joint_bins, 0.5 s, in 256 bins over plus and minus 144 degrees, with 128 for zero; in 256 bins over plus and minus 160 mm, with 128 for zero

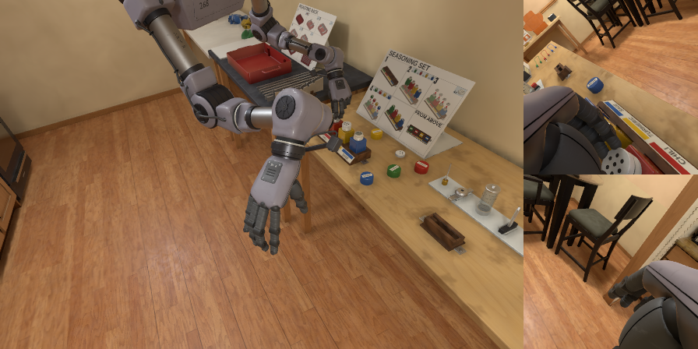R joints 31 5 74 -35 -96 85, 576 -420 323, 13 -4 -99, -2 -100 3, 96, tips 15 -12 123, 26 105 124, 5 106 125, -16 106 122, -40 102 103. L joints -25 25 109 49 -54 -47, 304 313 115, 0 1 -100, -70 71 0, 27, tips 16 -25 124, 22 -67 125, 5 -67 125, -12 -42 56, -28 -40 51. Torso joints 779. Base. Camera 833 -737 809, -53 55 -64, 79 60 -13

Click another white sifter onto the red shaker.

128 128 128 128 128 128 255 128 128 128 128 128 128 128 128 128 128 128 128 128 128 128 128 127 126 128 129 126 34 128 128 128 128 128 128 128 128 128 128 128 128 128 128 128 128 128 128 128
